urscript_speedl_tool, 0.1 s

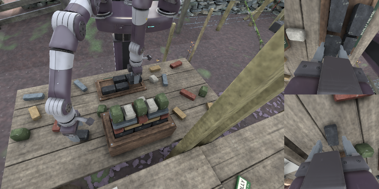R -247 648 258, 0 100 0, -8 0 100, 68. L 9 636 610, 0 100 0, -36 0 93, 45. Base. Camera 1513, 7 79 61, 100 -8 0

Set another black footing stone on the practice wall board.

speedl(in_tool([0.016, 0.019, 0.095, 0.00, 0.00, 0.00]), a=5) # right
rq_move(70) # right
speedl(in_tool([-0.001, -0.004, 0.096, 0.00, 0.00, 0.00]), a=5) # left
rq_move(157) # left
set_base([0.000, 0.000, 0.00])
